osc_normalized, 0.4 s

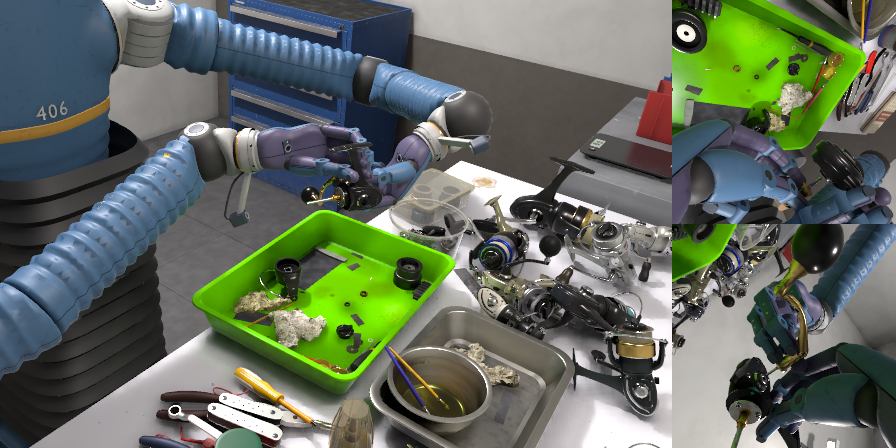R 690 100 256, 98 -15 12, 14 98 11, 11, tips 15 29 144, 23 57 143, 6 53 142, -11 50 138. L 649 143 216, -37 -91 18, 13 14 98, 7, tips 13 -31 144, 25 -53 142, 7 -53 142, -10 -36 57. Camera 1088 -529 608, -48 72 -51, 80 59 8

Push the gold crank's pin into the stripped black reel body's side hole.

[-0.001, 0.002, 0.000, 0.000, 0.000, 0.000, 1.00, 0.000, 0.000, 0.000, 0.000, 0.000, 0.000, 0.000, 0.000, 0.000, 0.000, 0.000, 0.000, 0.028, -0.015, 0.008, 0.008, 0.020, -0.017, 1.00, -0.009, 0.001, 0.002, 0.000, 0.000, 0.000, 0.000, 0.000, 0.000, 0.000, 0.000, 0.000]
